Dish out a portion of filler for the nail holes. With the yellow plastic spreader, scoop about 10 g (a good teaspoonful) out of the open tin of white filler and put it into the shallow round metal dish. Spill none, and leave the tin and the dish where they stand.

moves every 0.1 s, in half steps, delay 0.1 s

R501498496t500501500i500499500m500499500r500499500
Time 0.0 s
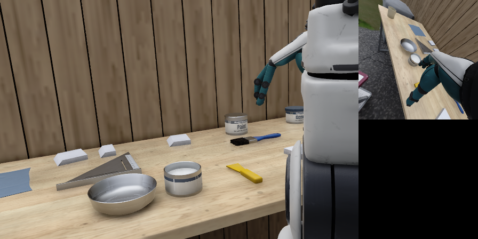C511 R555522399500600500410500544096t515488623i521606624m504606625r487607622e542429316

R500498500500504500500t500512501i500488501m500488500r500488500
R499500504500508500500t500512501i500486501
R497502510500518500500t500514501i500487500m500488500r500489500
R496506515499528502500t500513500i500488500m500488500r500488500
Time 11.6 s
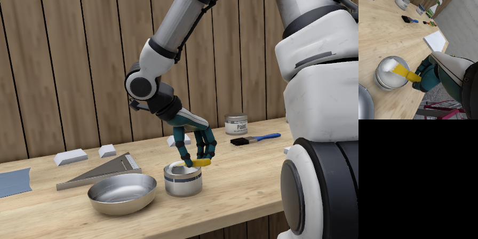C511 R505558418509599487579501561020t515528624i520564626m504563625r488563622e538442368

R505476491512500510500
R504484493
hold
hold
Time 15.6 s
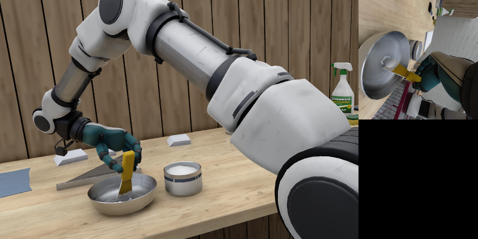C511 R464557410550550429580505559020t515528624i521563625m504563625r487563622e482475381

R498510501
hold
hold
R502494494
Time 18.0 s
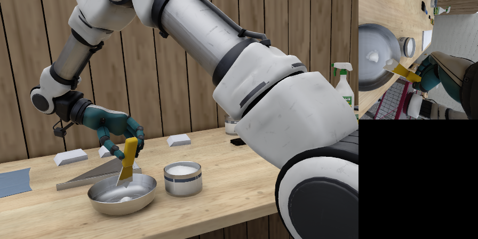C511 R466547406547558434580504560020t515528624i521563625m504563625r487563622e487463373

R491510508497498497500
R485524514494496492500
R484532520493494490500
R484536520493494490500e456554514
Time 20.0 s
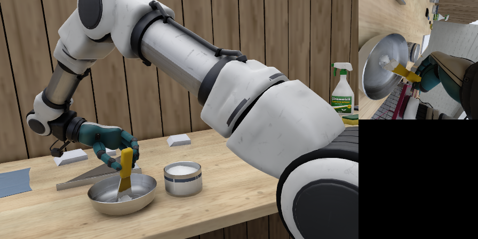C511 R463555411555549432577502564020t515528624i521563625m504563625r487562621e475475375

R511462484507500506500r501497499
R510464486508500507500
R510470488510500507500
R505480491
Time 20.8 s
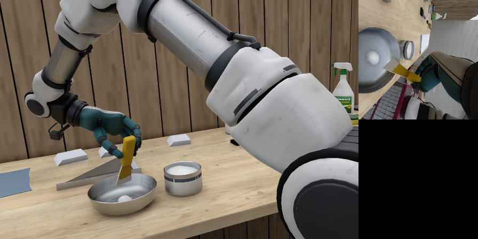C511 R465547408552556436577501564020t515528624i521563625m504563625r488562621e480465369

hold
hold
hold
hold
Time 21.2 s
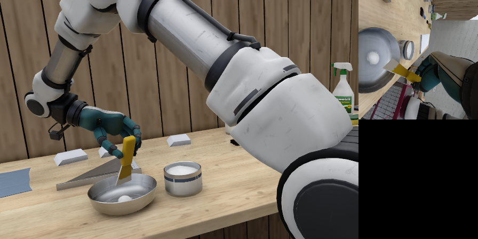C511 R465547408552556436577501564020t515528624i521563625m504563625r488562621e480465369

hold
R507488496505502504500
R516480496510502509500
R532468497516504515500
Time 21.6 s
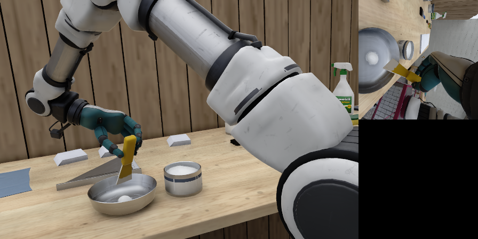C511 R466546408551559437577501564020t515528624i521563625m504563625r488562621e481464368

R548462499522508519500
R565464504527510520500
R578470512529510521500
R588480519529510521500
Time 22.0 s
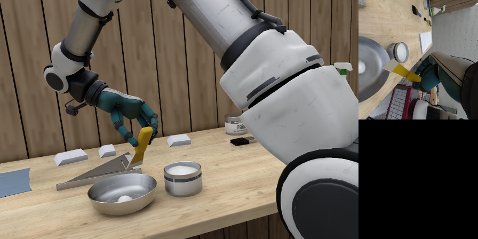C511 R477540409538575446580502559020t515528624i521563625m504563625r488562621e492452362

R594490527529510521500
R601498532532510520500
R603506534530510517500
R601510538528510517500e559474484
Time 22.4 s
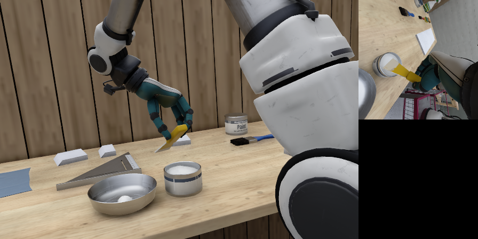C511 R496540416523589461584502554020t515528624i521563625m504563625r488562621e507441354

R599514539527510514500
R598518541527510514500
R597522541528510512500
R597526541530510513500
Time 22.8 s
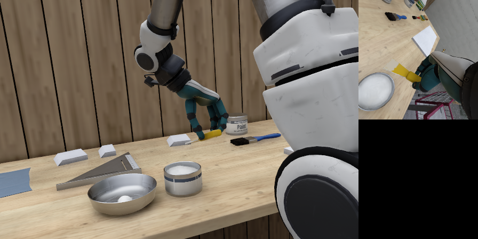C511 R516544426510597478588502547020t515528624i521563625m504563625r488562621e518437351

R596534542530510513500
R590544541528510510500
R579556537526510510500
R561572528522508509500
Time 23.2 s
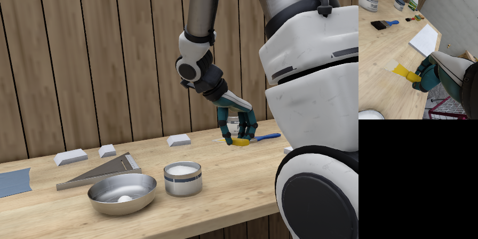C511 R535553436500600497591501541020t515528624i521563625m504563625r488562621e523437352

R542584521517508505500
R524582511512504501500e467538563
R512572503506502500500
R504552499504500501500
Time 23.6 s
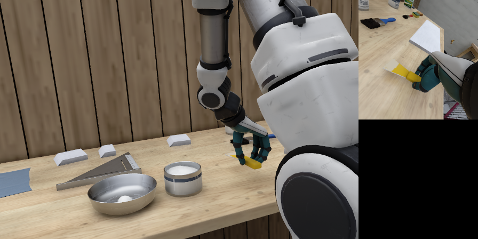C511 R543571441497600508593500537020t515528624i521563625m504563625r488562621e519443364

R501536498
R501520496t503513495i500492498m500495499r500498500
R499514496t503509497i500494498m500500501r500502501
Rt503507498i500495499m500501502
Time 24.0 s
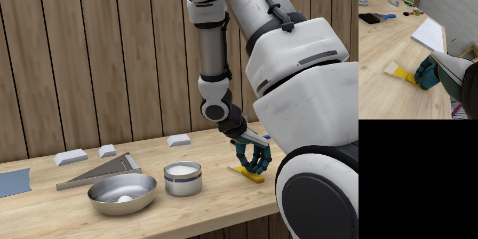C511 R544576441497600509593500537000t514545620i521552622m504553621r488557619e515446369

Rt500488505i500510504m500509505r499505503
Ri500512505m500510506r499506503
R499516498t500489504i500513505m500512506r499507503
Rt500488504i501513504m499512506r499506503
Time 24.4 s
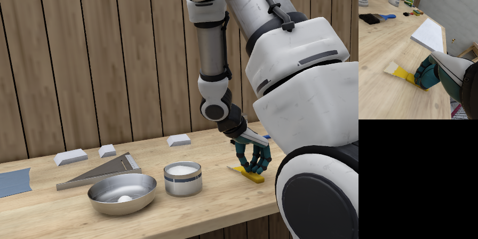C511 R543576441497600509593500537000t515542622i520554623m504555622r488559620e515446369

R501498498500500500500t500487503i501514504m499513506r499506503
Rt500487503i501515503m499513506
Rt500494501m500511504r500501500
Rt500502500i500496499m500510504r500498499
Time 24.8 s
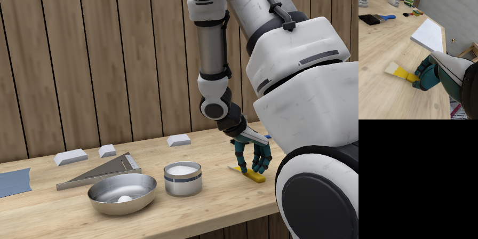C511 R543575441497600509593500537020t515529625i521568627m504560625r487564623e515446368

Rt500504499i500492498r501497498
Rt500500499i500497498m500514503r500502499
R501500498t500486499i500512499m500526502r501510499
R501498498t500474500i500526500m500543499r500525500
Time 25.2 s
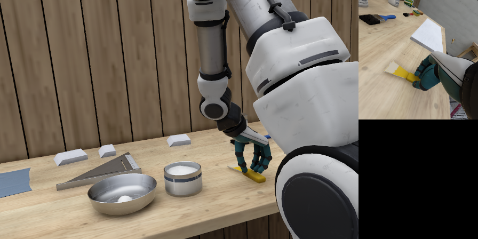C511 R543575441497600509593500537017t515531624i521564625m504563625r487564622e515446368

R502486499t500466500i500534500m500550495r500534500
R501472498t500470499i500530499m501543493r500527502
R501448498t500480498m500517497r500520499
R501428496m500495503r500510499
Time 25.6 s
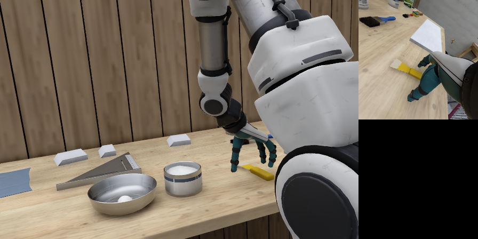C511 R543571441497600509593500537096t515493624i522603625m505619621r487600623e516444366

R501418496m499487505
R501416498
R501426498m500495501
R501440498
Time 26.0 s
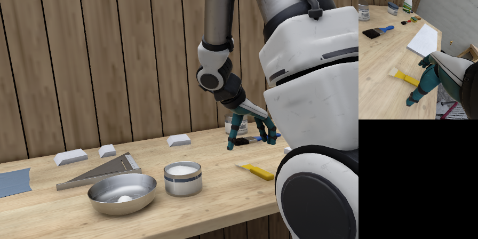C511 R543555441497600509593500537096t515488623i521606624m504608625r487607622e523438356

R501464498
hold
hold
hold
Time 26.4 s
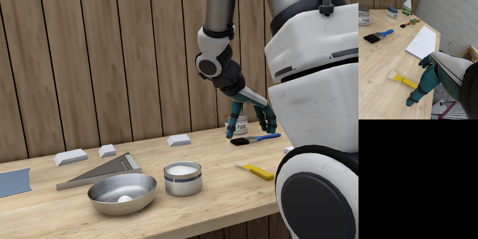C511 R543549441497600509593500537096t515488623i521606624m504606625r487607622e526435351

hold
hold
hold
hold
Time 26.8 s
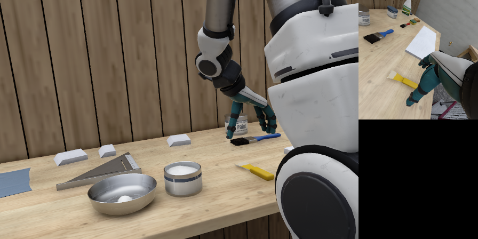C511 R543549441497600509593500537096t515488623i521606624m504606625r487607622e526435351

hold
hold
hold
hold
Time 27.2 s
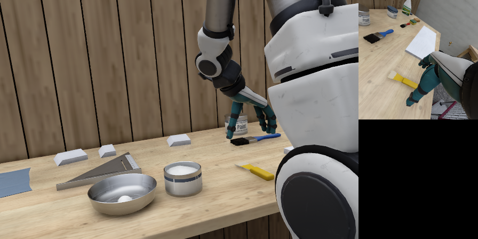C511 R543549441497600509593500537096t515488623i521606624m504606625r487607622e526435351

hold
hold
hold
hold
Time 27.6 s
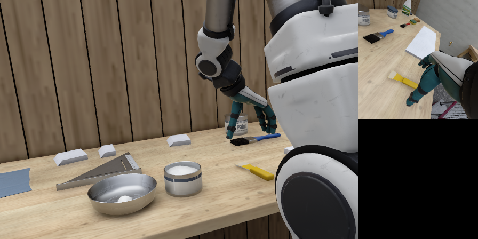C511 R543549441497600509593500537096t515488623i521606624m504606625r487607622e526435351

hold
hold
hold
hold
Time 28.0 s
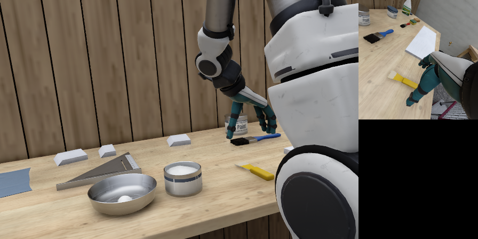C511 R543549441497600509593500537096t515488623i521606624m504606625r487607622e526435351

hold
hold
hold
hold
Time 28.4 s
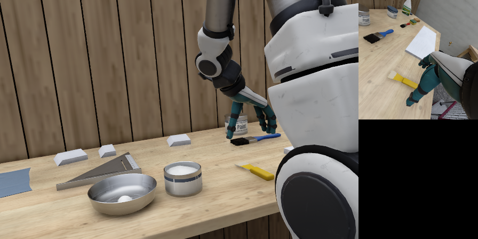C511 R543549441497600509593500537096t515488623i521606624m504606625r487607622e526435351

hold
hold
hold
hold
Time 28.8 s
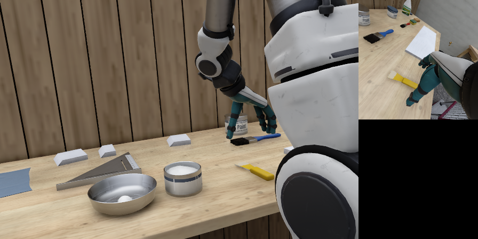C511 R543549441497600509593500537096t515488623i521606624m504606625r487607622e526435351

hold
hold
hold
hold
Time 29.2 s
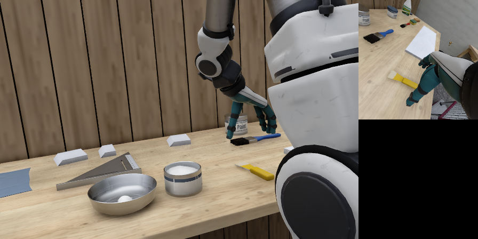C511 R543549441497600509593500537096t515488623i521606624m504606625r487607622e526435351

hold
hold
hold
hold
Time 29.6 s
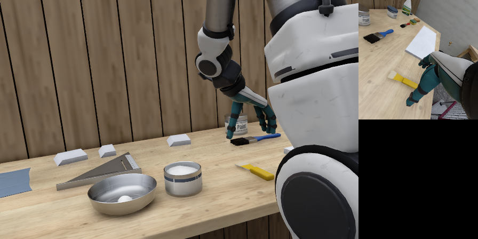C511 R543549441497600509593500537096t515488623i521606624m504606625r487607622e526435351

hold
hold
hold
hold
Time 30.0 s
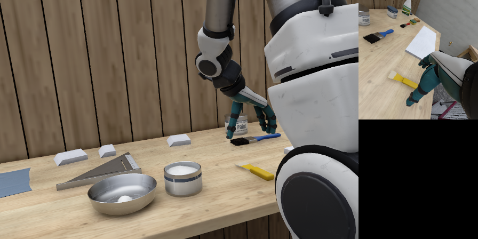C511 R543549441497600509593500537096t515488623i521606624m504606625r487607622e526435351

hold
hold
hold
hold
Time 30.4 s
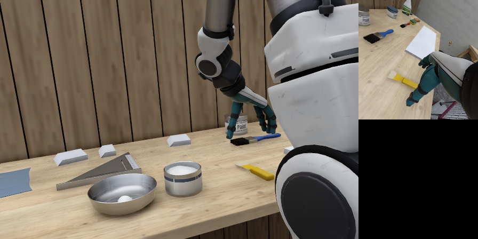C511 R543549441497600509593500537096t515488623i521606624m504606625r487607622e526435351

hold
hold
hold
hold
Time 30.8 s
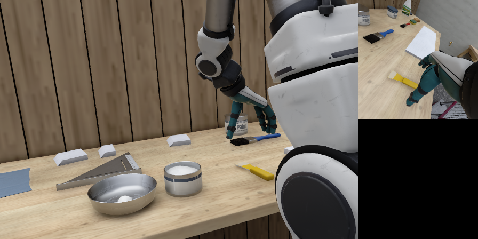C511 R543549441497600509593500537096t515488623i521606624m504606625r487607622e526435351

hold
hold
hold
hold
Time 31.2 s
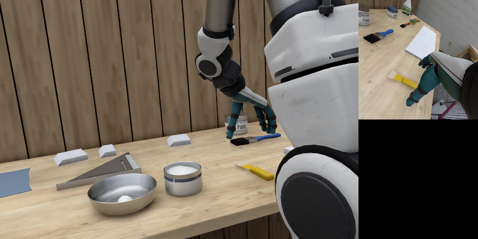C511 R543549441497600509593500537096t515488623i521606624m504606625r487607622e526435351

hold
hold
hold
hold
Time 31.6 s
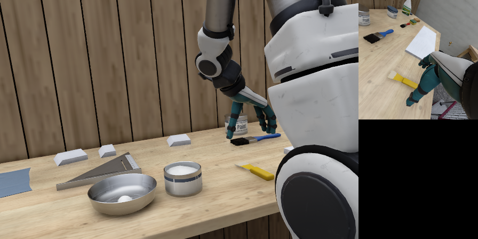C511 R543549441497600509593500537096t515488623i521606624m504606625r487607622e526435351

hold
hold
hold
hold
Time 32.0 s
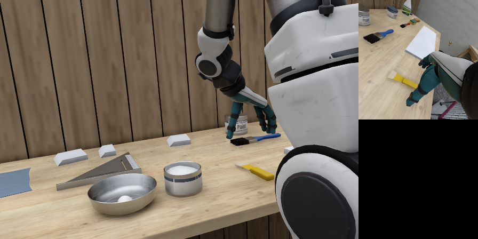C511 R543549441497600509593500537096t515488623i521606624m504606625r487607622e526435351

hold
hold
hold
hold
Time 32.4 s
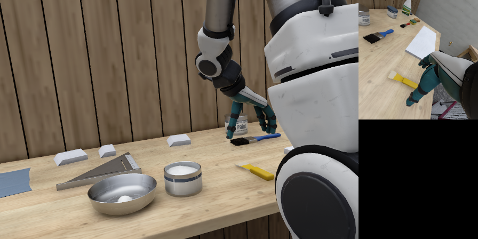C511 R543549441497600509593500537096t515488623i521606624m504606625r487607622e526435351

hold
hold
hold
hold
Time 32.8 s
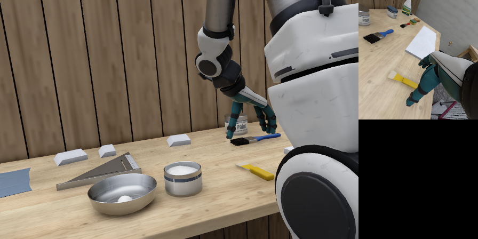C511 R543549441497600509593500537096t515488623i521606624m504606625r487607622e526435351

hold
hold
hold
hold
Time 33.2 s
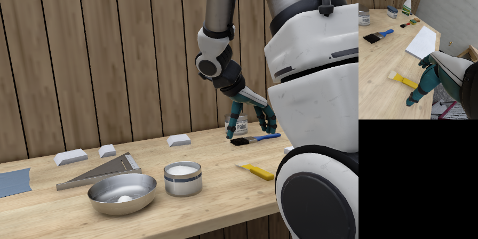C511 R543549441497600509593500537096t515488623i521606624m504606625r487607622e526435351

hold
hold
hold
hold
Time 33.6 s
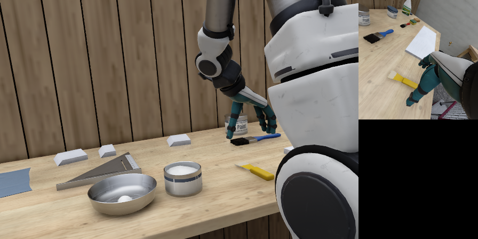C511 R543549441497600509593500537096t515488623i521606624m504606625r487607622e526435351

hold
hold
hold
hold
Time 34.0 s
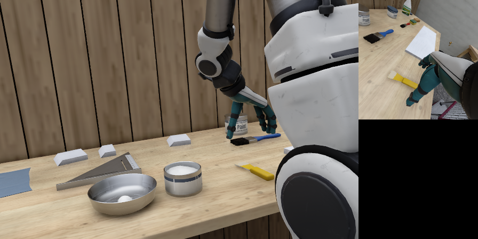C511 R543549441497600509593500537096t515488623i521606624m504606625r487607622e526435351

hold
hold
hold
hold
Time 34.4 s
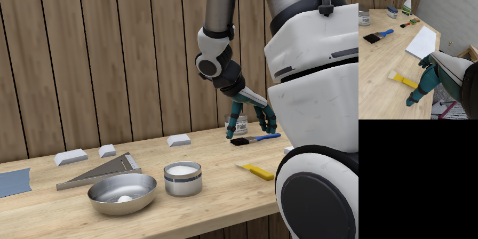C511 R543549441497600509593500537096t515488623i521606624m504606625r487607622e526435351

hold
hold
hold
hold
